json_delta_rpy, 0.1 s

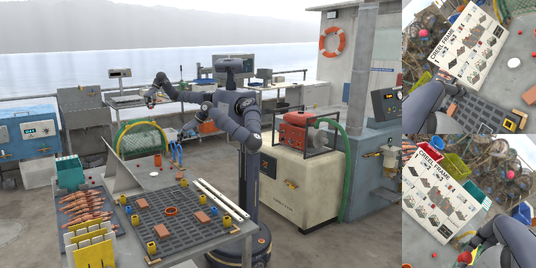R 501 -319 425, 0 0 -100, 100 9 0, 5, tips 15 33 124, 15 61 125, 7 45 64, -10 41 58, -22 41 52. L 470 169 301, 0 0 -100, -82 58 0, 96, tips 15 12 123, 23 -106 124, 6 -106 125, -10 -40 66, -21 -39 60. Base. Camera 1231 1576 829, -49 -82 -29, -85 52 -3

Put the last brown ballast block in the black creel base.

{"right": {"grip": 0.00}, "left": {"position": {"x": -0.2, "y": -7.4, "z": -9.6}, "thumb": {"thumb_x": 0.0, "thumb_y": -5.7, "thumb_z": 0.9}, "index": {"index_x": 0.0, "index_y": 6.5, "index_z": 0.5}, "middle": {"middle_x": 0.0, "middle_y": 5.0, "middle_z": 0.0}}}
